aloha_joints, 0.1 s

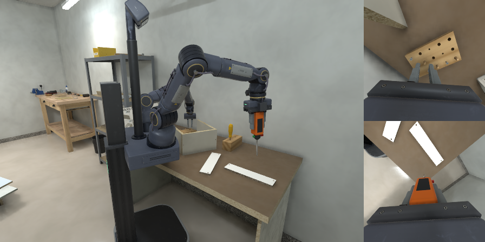R joints 74 24 66 89 -45 76 101, 422 -457 342, 7 -5 -100, 97 -22 8, 42. L joints 2 69 -55 68 41 53 15, 542 441 73, 0 0 -100, -90 43 0, 22. Torso joints 583. Base. Camera -227 -1040 597, 40 87 -27, 91 -42 -1
[0.032, 1.201, -0.955, 1.180, 0.715, 0.918, 0.268, 0.20, 1.293, 0.411, 1.159, 1.560, -0.784, 1.321, 1.761, 0.38, 0.583, 0.000, 0.000, 0.000]

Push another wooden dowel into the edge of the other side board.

[0.054, 1.230, -0.936, 1.170, 0.724, 0.891, 0.264, 0.20, 1.293, 0.410, 1.160, 1.558, -0.783, 1.323, 1.761, 0.29, 0.583, 0.000, 0.000, 0.000]
